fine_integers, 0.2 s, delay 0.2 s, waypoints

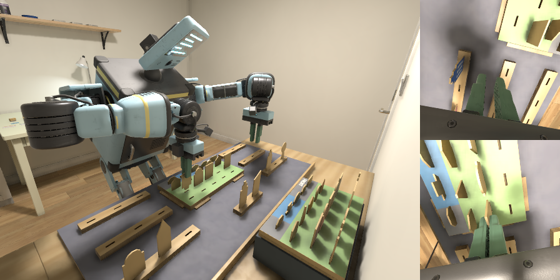R 447 -105 97, 0 0 -100, 100 1 0, 2. L 517 208 153, 0 -1 -100, -100 -1 0, 14. Base. Camera 885 -500 444, -61 71 -36, 75 66 3
44680,-10542,9722,-22109,-22283,9,180,51724,20756,15322,22308,-22029,87,1420,0,0,0

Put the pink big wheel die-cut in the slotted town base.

44717,-10561,9764,-22026,-22372,-77,0,53343,25638,15222,22298,-22147,101,1420,6,14,3
